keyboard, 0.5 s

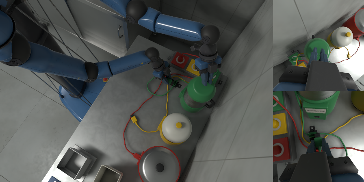R 140 1118 457, 43 87 -25, -50 0 -87, 25. L 280 871 348, 14 87 -48, -95 -2 -33, 13. Base. Camera 1174, -3 94 33, 100 4 0

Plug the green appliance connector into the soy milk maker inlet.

R> d42 f10 s20 e14 x14 L> f1 s7 q1 l1 x3
